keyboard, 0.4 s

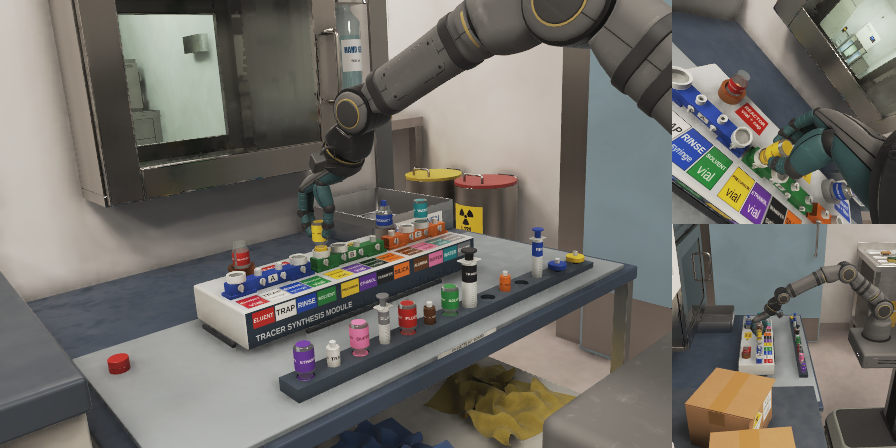R -42 234 890, 0 100 0, -62 0 79, 16, tips 12 25 104, 20 53 105, 5 54 105. Base. Camera 1145, -2 25 97, 100 7 0

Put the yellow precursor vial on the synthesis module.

> d1 f19 s1 x15
